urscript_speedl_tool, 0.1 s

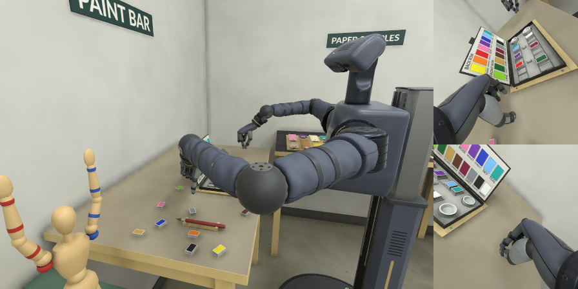R 145 366 1200, -5 100 0, -99 -5 9, 0, tips 14 38 123, 19 49 125, 6 44 68, -10 41 61, -21 40 55. L -87 383 765, -11 99 6, 3 7 -100, 30, tips 15 -16 124, 15 -78 126, 6 -44 74, -10 -40 66, -21 -39 59. Camera 433, 0 28 96, 100 1 0

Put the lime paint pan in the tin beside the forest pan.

speedl(in_tool([0.000, 0.000, 0.000, 0.00, 0.00, 0.00]), a=5) # right
rq_move(255) # right
set_thumb([0.000, 0.000, 0.000]) # right
set_index([0.000, 0.000, 0.000]) # right
set_middle([0.000, 0.000, 0.000]) # right
set_ring([0.000, 0.000, 0.000]) # right
set_little([0.000, 0.000, 0.000]) # right
speedl(in_tool([-0.163, -0.029, 0.034, 0.04, 0.25, 0.73]), a=5) # left
rq_move(176) # left
set_thumb([0.000, 0.000, 0.000]) # left
set_index([0.000, 0.000, 0.000]) # left
set_middle([0.000, 0.000, 0.000]) # left
set_ring([0.000, 0.000, 0.000]) # left
set_little([0.000, 0.000, 0.000]) # left
